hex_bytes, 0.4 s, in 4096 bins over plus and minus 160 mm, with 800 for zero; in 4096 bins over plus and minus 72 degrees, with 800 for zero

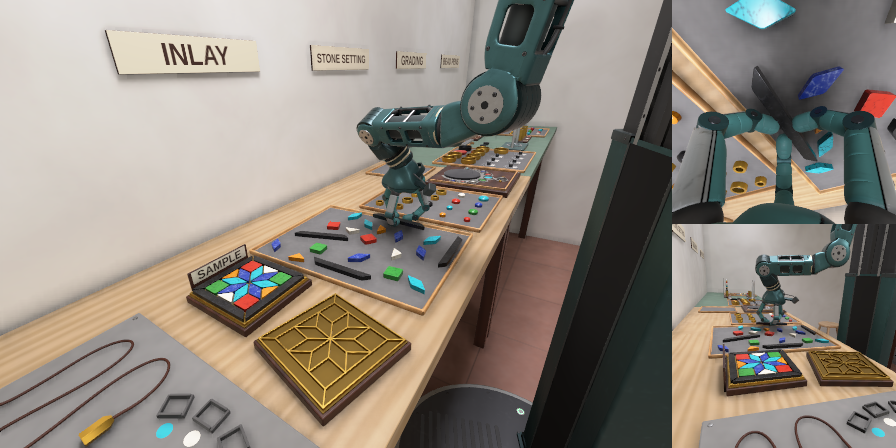R 141 333 728, -4 100 7, -100 -5 7, 17, tips 0 -15 135, 17 10 136, -13 8 136. Base. Camera 352, -2 41 91, 100 5 0

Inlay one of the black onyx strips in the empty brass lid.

92FAAC64C6F8753830FD3800800800800800800800800800800800800
